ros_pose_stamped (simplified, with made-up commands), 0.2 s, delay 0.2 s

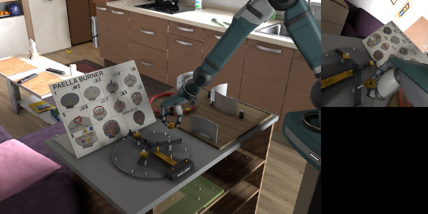R 491 -276 128, -1 1 -100, 83 -56 -1, 15, tips 15 23 124, 16 62 125, 7 45 63. Base. Camera 778 742 751, -21 -86 -46, -97 23 1
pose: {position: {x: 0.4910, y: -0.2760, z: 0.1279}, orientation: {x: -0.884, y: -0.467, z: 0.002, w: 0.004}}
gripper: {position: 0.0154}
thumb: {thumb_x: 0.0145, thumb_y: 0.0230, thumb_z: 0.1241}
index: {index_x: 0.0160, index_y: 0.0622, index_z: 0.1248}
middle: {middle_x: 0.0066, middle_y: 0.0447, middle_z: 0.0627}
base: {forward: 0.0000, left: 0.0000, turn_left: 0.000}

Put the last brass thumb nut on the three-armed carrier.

pose: {position: {x: 0.4933, y: -0.2734, z: 0.1041}, orientation: {x: -0.882, y: -0.470, z: 0.002, w: 0.000}}
gripper: {position: 0.0005}
thumb: {thumb_x: 0.0159, thumb_y: 0.0361, thumb_z: 0.1213}
index: {index_x: 0.0175, index_y: 0.0513, index_z: 0.1215}
middle: {middle_x: 0.0066, middle_y: 0.0447, middle_z: 0.0626}
